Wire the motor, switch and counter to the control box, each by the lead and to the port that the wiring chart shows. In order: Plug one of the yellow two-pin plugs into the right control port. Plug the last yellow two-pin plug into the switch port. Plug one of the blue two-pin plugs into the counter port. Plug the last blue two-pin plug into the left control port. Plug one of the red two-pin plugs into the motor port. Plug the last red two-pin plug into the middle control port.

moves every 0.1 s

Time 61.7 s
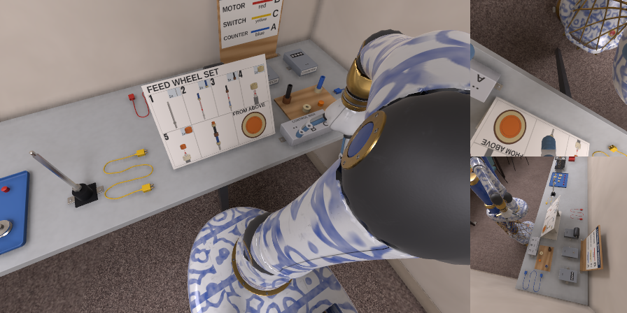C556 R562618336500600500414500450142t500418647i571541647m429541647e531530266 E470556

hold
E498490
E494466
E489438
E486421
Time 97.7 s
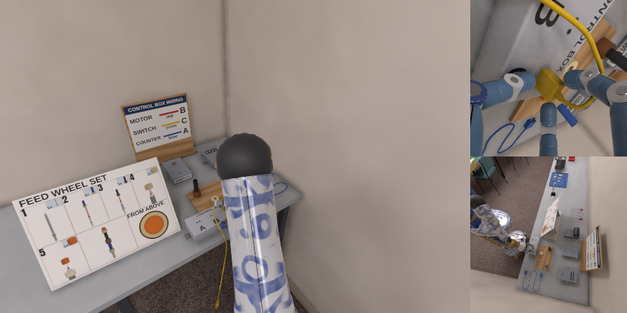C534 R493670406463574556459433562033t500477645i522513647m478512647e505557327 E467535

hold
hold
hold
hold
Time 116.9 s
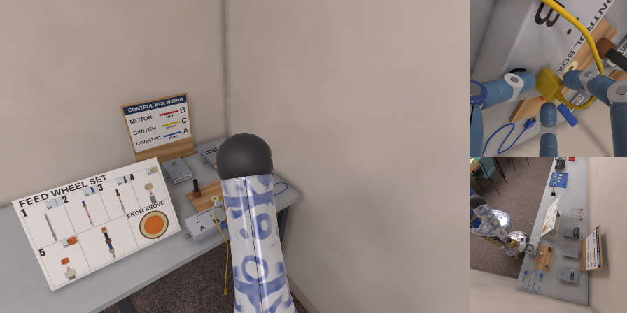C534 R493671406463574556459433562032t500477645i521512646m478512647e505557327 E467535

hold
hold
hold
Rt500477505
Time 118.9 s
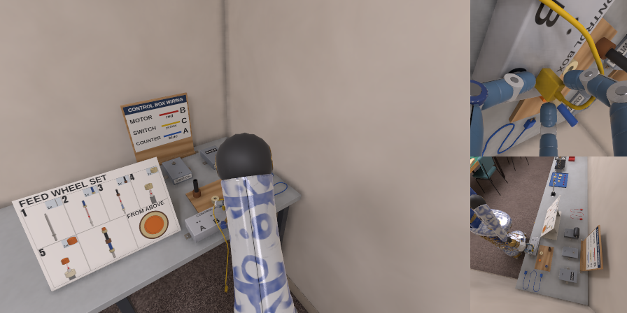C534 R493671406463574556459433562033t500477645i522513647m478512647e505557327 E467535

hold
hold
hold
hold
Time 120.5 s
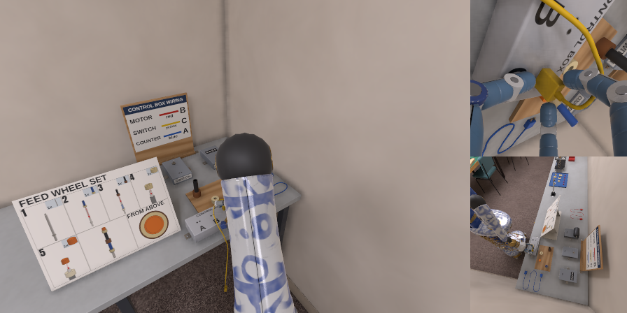C534 R493671406463574556459433562032t500477645i522512647m478512647e505557327 E467535

Ri501501500
hold
hold
hold
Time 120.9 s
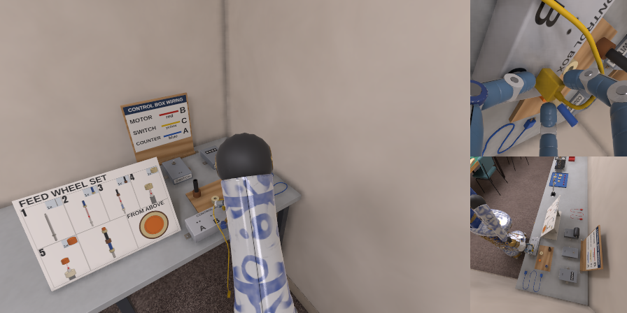C534 R493671406463574556459433562033t500477645i522512646m478512647e505557327 E467535

R502504497t500475504i503503500m498502500
R503501495t500471504i506505500m495503500
R505494493t500471503i507505500
R506488490t500473503
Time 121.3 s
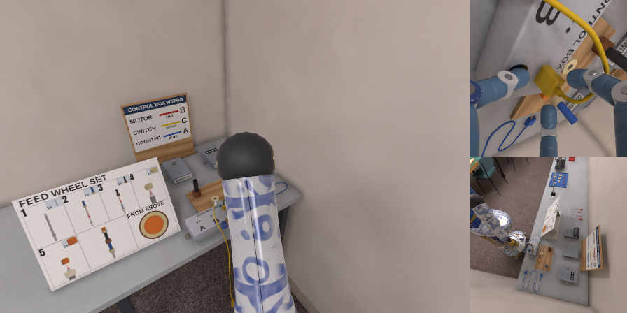C534 R494668405463574556459433562044t500467647i525515646m475515647e506555325 E467535

R509481487499498499500i505503501
R512476484498496498500t500489501i501500501
R516477482497492496500t500510500
R520483481496487494500t500519498i498498500
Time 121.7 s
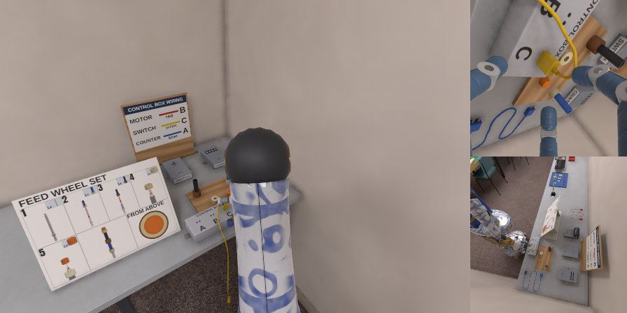C534 R499659398462576552453435561060t500450649i529517647m474515647e510548316 E467535

R524491480496481493500t500519498
R525498479495478493500t500504498i505503500m494504500
R526504478494476493500t500493499i510506500m489506500
R526508477495475493500
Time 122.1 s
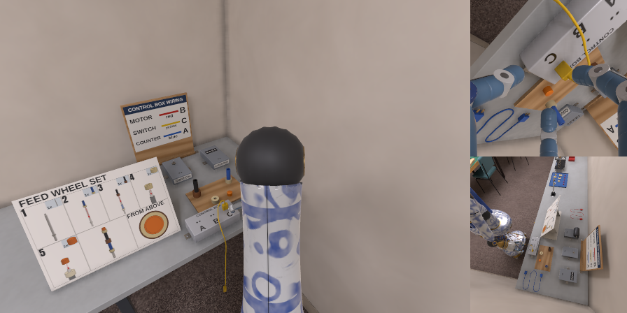C534 R509657389457583536431444546057t500463647i531518647m469518647e514547314 E467535

R526509477495474495500
R525509478495475497500
R522509481496477498500t500499500
R518508483497480499500
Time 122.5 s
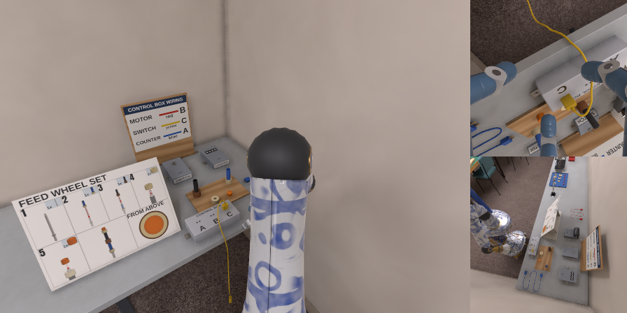C534 R519661380452586515416450521070t500457647i537522647m463521647e519551320 E467535

R513505488498486500500
R508503493499492500500
R504502497499496500500
R501501499
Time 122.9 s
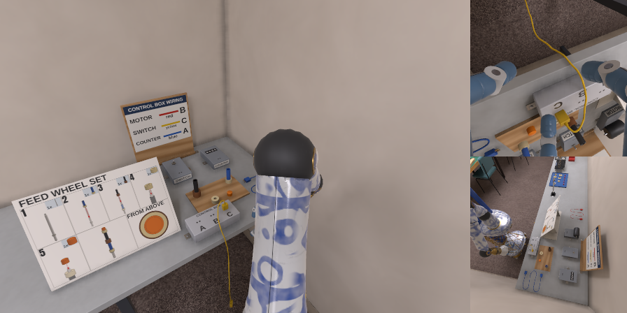C534 R523662376450587506414450510070t500457647i537522647m463521647e521553322 E467535

hold
hold
hold
hold
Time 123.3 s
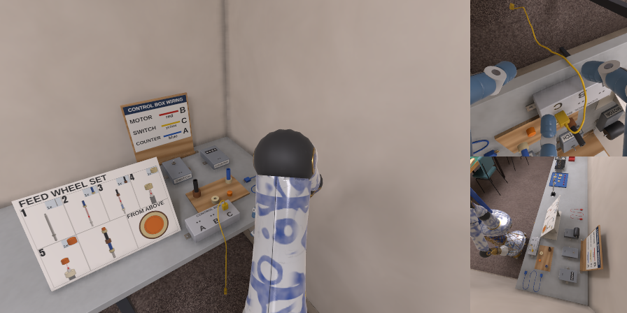C534 R523662376450587506414450510070t500457647i537522647m463521647e521553323 E467535

hold
hold
R500501500
R500504500e497505501
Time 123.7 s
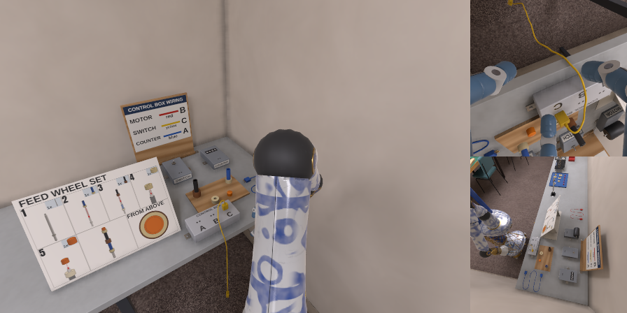C534 R523663376450587506414450510070t500457647i537522647m463521647e521553323 E467535

R500508500e497509500
R500511500e499512499
R501513500e500514499
R500517500e500517500
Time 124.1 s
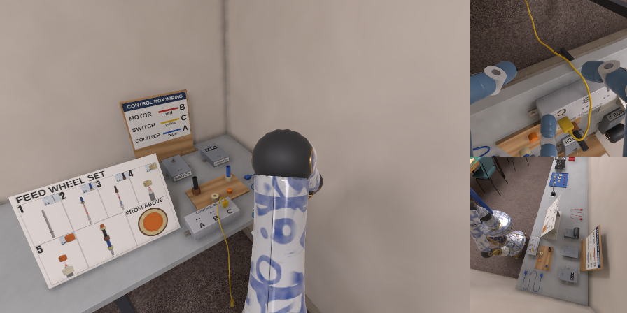C534 R523662376450587506414450510070t500457647i537522647m463521647e520553323 E467535

R500521500e500520500
R500524500e500522501
R500526500e501523502
R500526499e501523502
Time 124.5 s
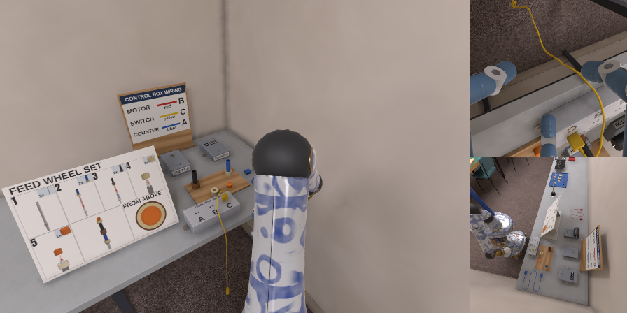C534 R523664376450587506414450510070t500457647i537522647m463521647e521553324 E467535

R500522499e500522500
R500521500e499522500
R500521500e500522500
R500522500e500521500
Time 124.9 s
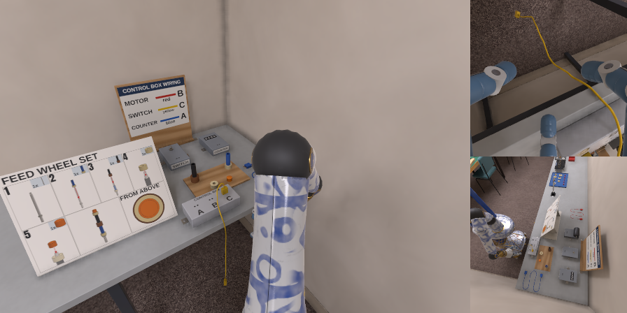C534 R523664376450587506414450510070t500457647i537522647m463521647e521553324 E467535

R500521500e500521500
R500520500e500521500
R500521500e500521500
R500521500e500521500
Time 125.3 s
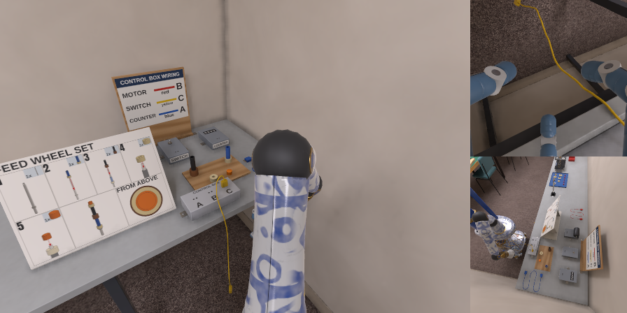C534 R523664376450587506414450510070t500457647i537522647m463521647e521553324 E467535

R500521500e500521500
R500520500e500521500
R500520500e500521500
R500520500e500520499
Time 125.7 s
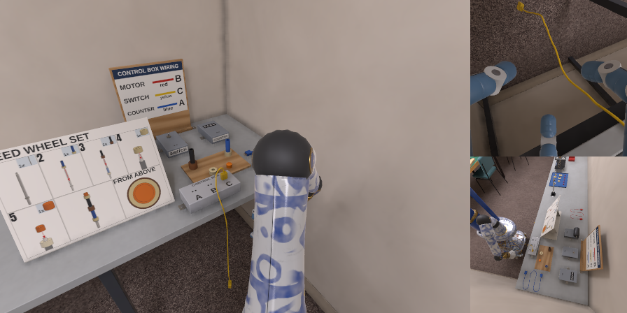C534 R523664376450587506414450510070t500457647i537522647m463521647e521553324 E467535

R500522500e500521500
R500521500e500521500
R500520500e500521500
R500519500e500520499
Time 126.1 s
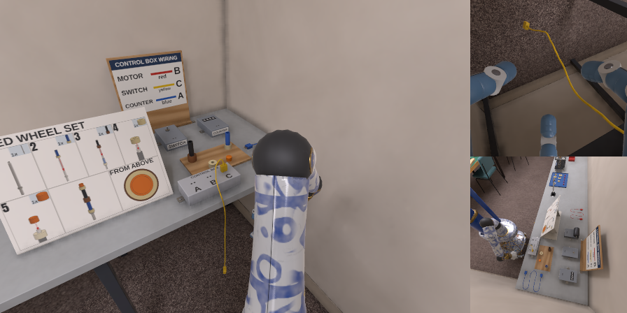C534 R523664376450587506414450510070t500457647i537522647m463521647e521553324 E467535

R500521500e500521500
R500521500e500521500
R500522500e500522501
R500520500e500521500
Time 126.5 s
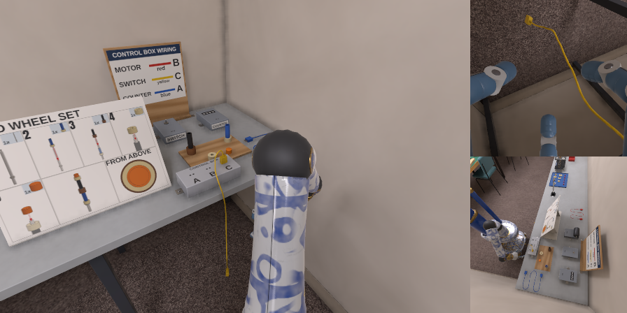C534 R523664376450587506414450510070t500457647i537522647m463521647e521554324 E467535

R500521500e500521500
R500520500e500521499
R500522500e500522500
R500521500e500522500
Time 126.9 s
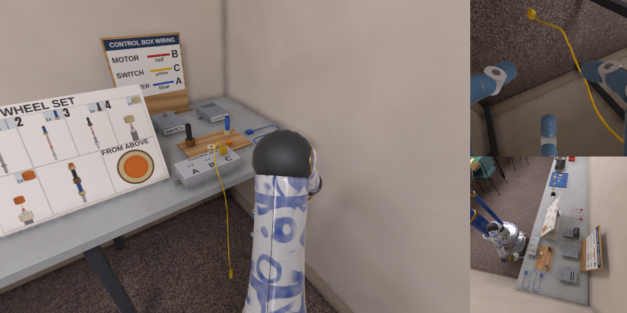C534 R523664376450587506414450510070t500457647i537522647m463521647e521553324 E467535

R500522500e500522500
R500522500e500522500
R500522500e500522500
R500522499e500521500
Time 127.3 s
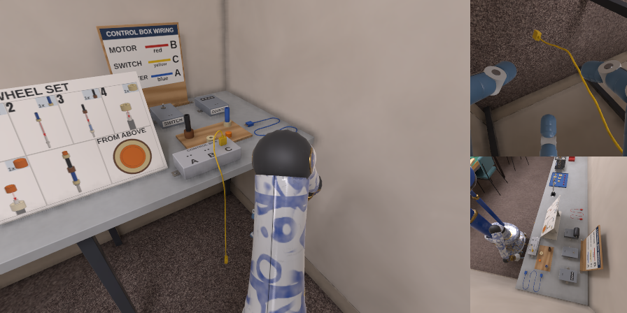C534 R523664376450587506414450510070t500457647i537522647m463521647e521553324 E467535

R500520500e500520500
R500519500e500520499
R500519500e500521499
R500519500e499521499
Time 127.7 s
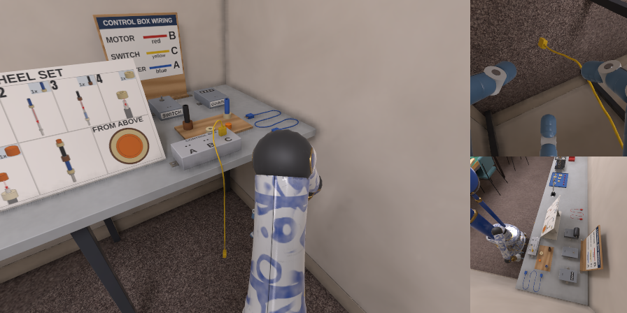C534 R523664376450587506414450510070t500457647i537522647m463521647e521553324 E467535

R500517500e499519498
R500514500e499516497
R500510500e500512498
R500506500e500507500
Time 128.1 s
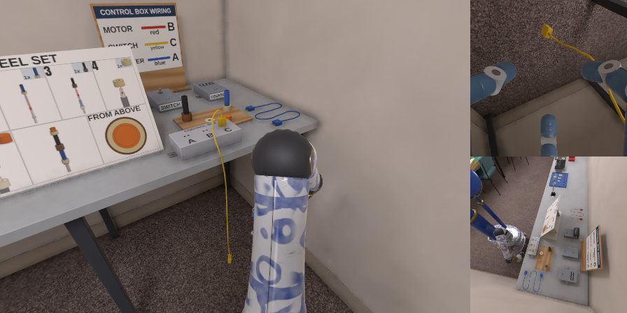C534 R523662376450587506414450510070t500457647i537522647m463521647e520553323 E467535

hold
R500502500
hold
hold
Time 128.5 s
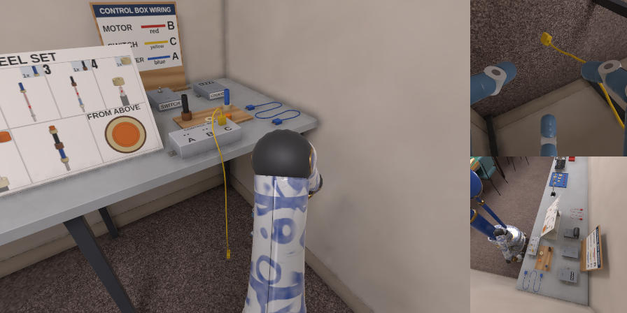C534 R523663376450587506414450510070t500457647i537522647m463521647e520553323 E467535

hold
hold
hold
hold
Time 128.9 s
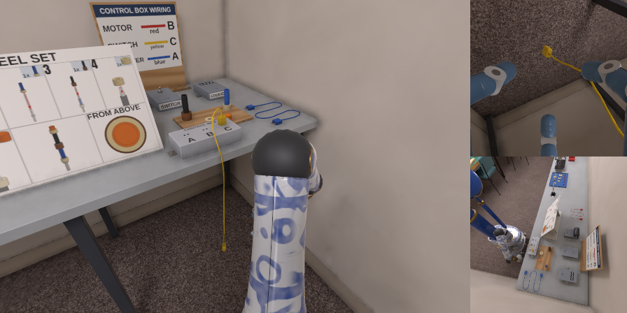C534 R523663376450587506414450510070t500457647i537522647m463521647e520553323 E467535

hold
hold
hold
hold
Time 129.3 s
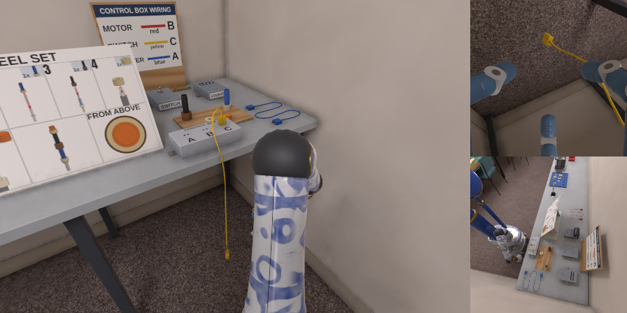C534 R523663376450587506414450510070t500457647i537522647m463521647e520553323 E467535

hold
hold
hold
hold
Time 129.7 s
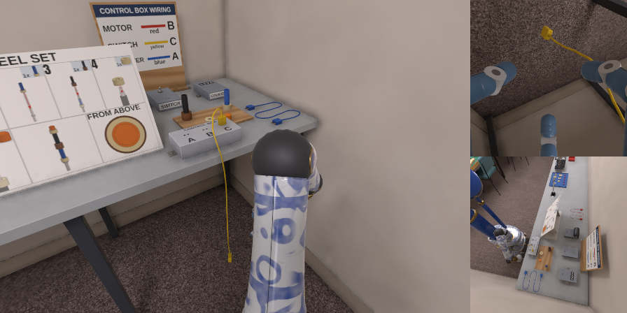C534 R523663376450587506414450510070t500457647i537522647m463521647e520553323 E467535

hold
hold
hold
hold
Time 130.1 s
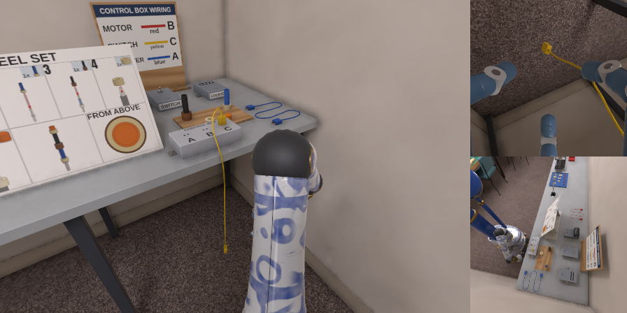C534 R523663376450587506414450510070t500457647i537522647m463521647e520553323 E467535

hold
hold
hold
hold
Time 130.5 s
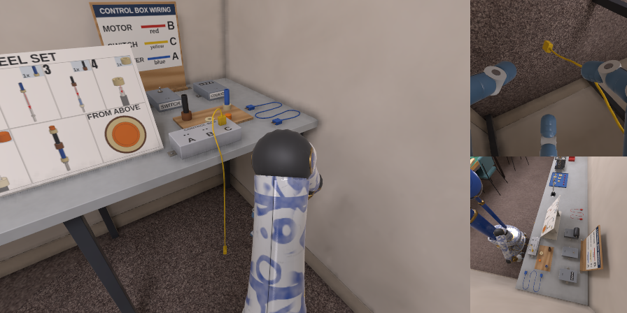C534 R523663376450587506414450510070t500457647i537522647m463521647e520553323 E467535

hold
hold
hold
hold
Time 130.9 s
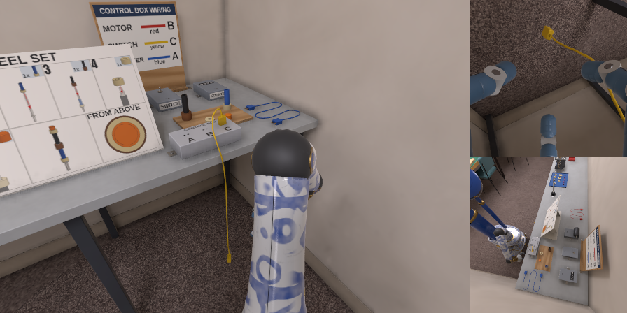C534 R523663376450587506414450510070t500457647i537522647m463521647e520553323 E467535

hold
hold
hold
hold
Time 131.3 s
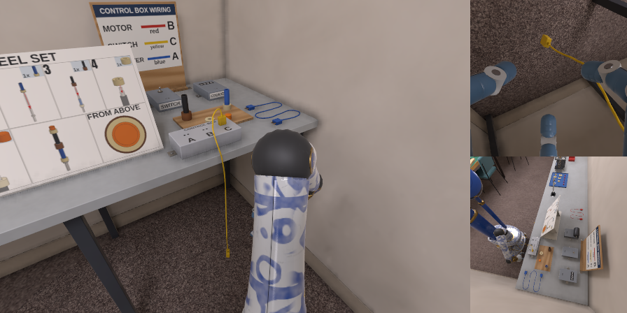C534 R523663376450587506414450510070t500457647i537522647m463521647e520553323 E467535

hold
hold
hold
hold
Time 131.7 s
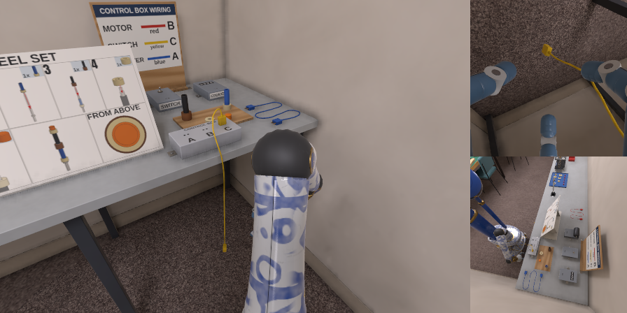C534 R523663376450587506414450510070t500457647i537522647m463521647e520553323 E467535

hold
hold
hold
hold
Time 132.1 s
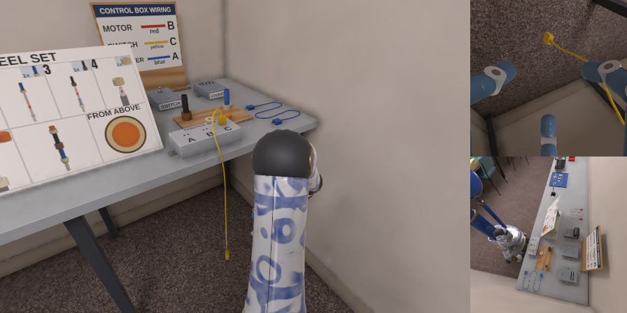C534 R523663376450587506414450510070t500457647i537522647m463521647e520553323 E467535

hold
hold
hold
hold
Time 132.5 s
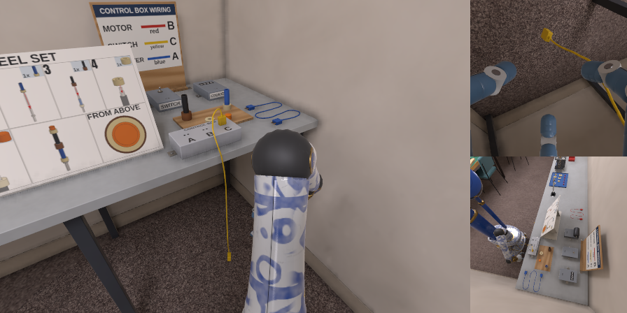C534 R523663376450587506414450510070t500457647i537522647m463521647e520553323 E467535

hold
hold
hold
hold
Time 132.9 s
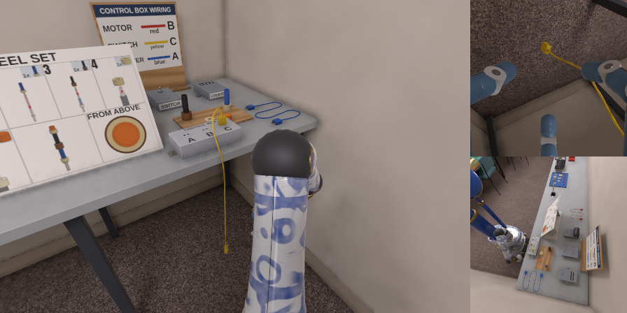C534 R523663376450587506414450510070t500457647i537522647m463521647e520553323 E467535

hold
hold
hold
hold
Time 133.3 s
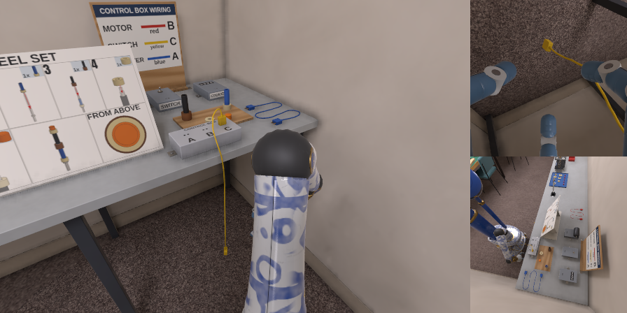C534 R523663376450587506414450510070t500457647i537522647m463521647e520553323 E467535

hold
hold
hold
hold
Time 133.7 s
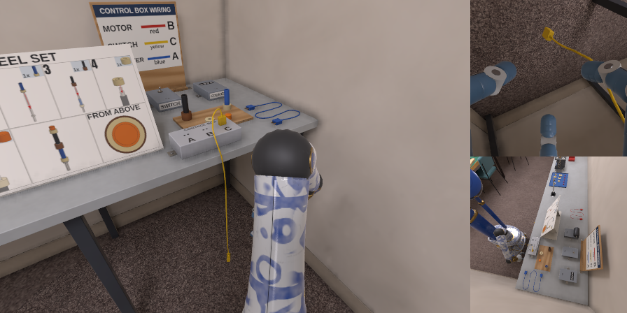C534 R523663376450587506414450510070t500457647i537522647m463521647e520553323 E467535

hold
hold
hold
hold
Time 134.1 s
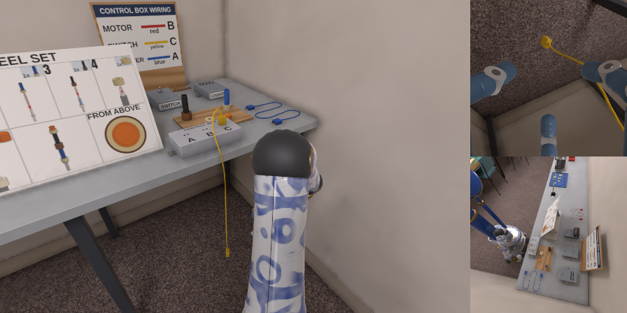C534 R523663376450587506414450510070t500457647i537522647m463521647e520553323 E467535

hold
hold
hold
hold
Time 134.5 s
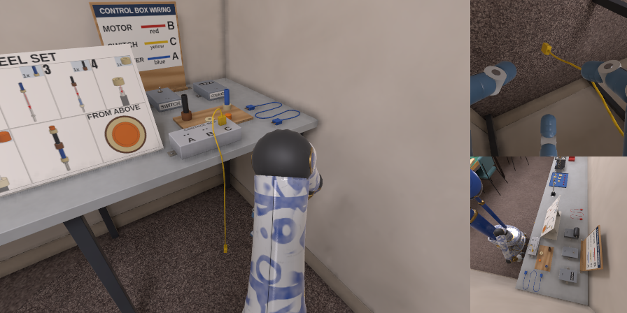C534 R523663376450587506414450510070t500457647i537522647m463521647e520553323 E467535

hold
hold
hold
hold
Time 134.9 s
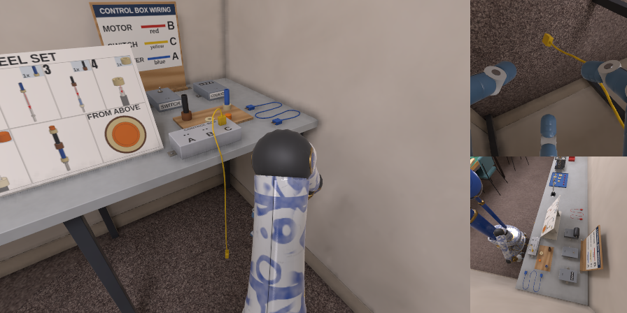C534 R523663376450587506414450510070t500457647i537522647m463521647e520553323 E467535

hold
hold
hold
hold
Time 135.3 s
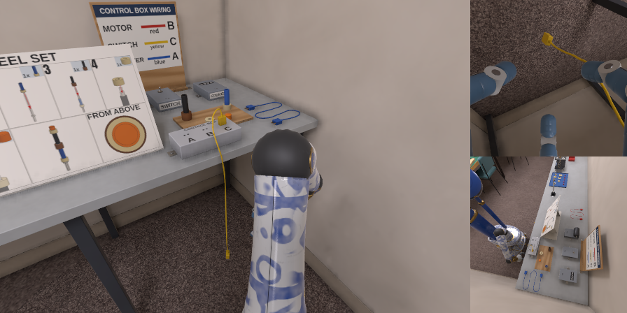C534 R523663376450587506414450510070t500457647i537522647m463521647e520553323 E467535

hold
hold
hold
hold
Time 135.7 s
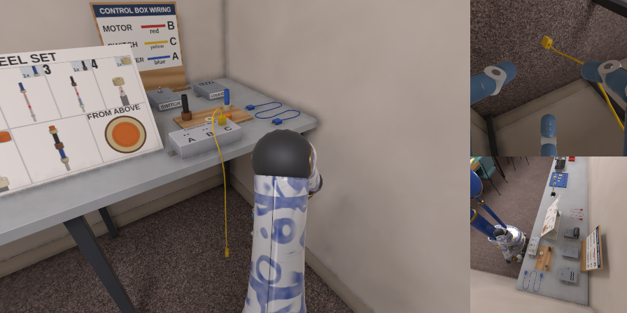C534 R523663376450587506414450510070t500457647i537522647m463521647e520553323 E467535

hold
R498505501501499501500t500506500i495497500m505497500
R495511502501498502500t500511500i490494500m510494500
R490522504502497503500t500509500i492495500m508496500
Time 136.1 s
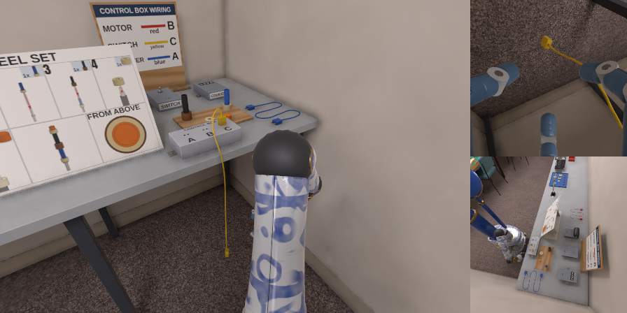C534 R522665376449586506415449508061t500462647i534520647m466519647e521554325 E467535

R485533506503496505500t500506499i492495498m508496498
R482542508503495506500t500502500i498499500m502499500
R480546509504494507500t500504499i495497499m505497499
R478547508505495507500t500511497i487493496m513492496
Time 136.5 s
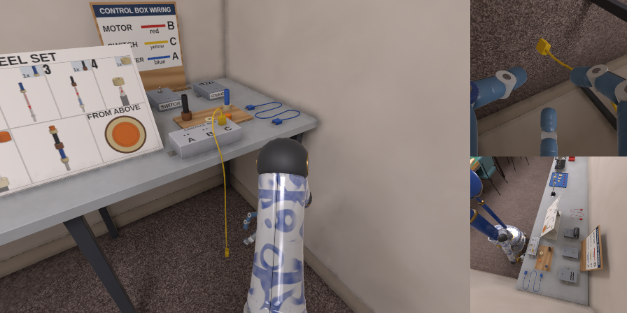C534 R514681380441581505419441500047t500468646i527516646m473516646e524565336 E467535

R479545507505496506500t500502499i497499499m502499499e506535526
R480539506503497504500t500498501i502501501m498501501
R481534504502498502500t500495502
R485527503502499501500
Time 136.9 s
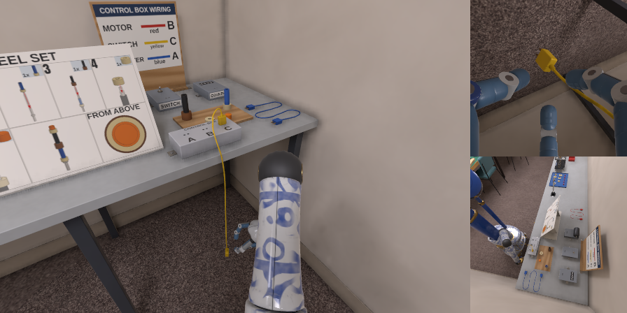C534 R505698382436576505424436493042t500470646i525514646m475514646e526578345 E467535

R487521502
R491514501
R494509500
hold
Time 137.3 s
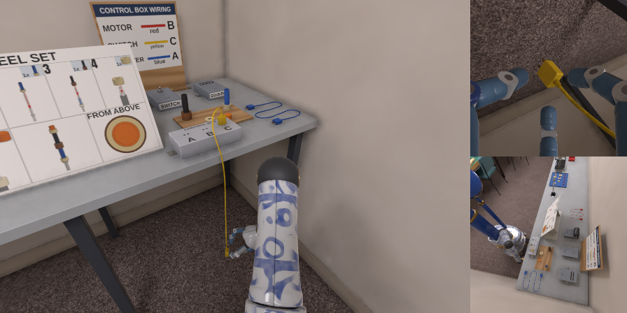C534 R501705382435576505424436492044t500470647i526515647m474515646e526583348 E467535

hold
hold
hold
R498502500
R496504500
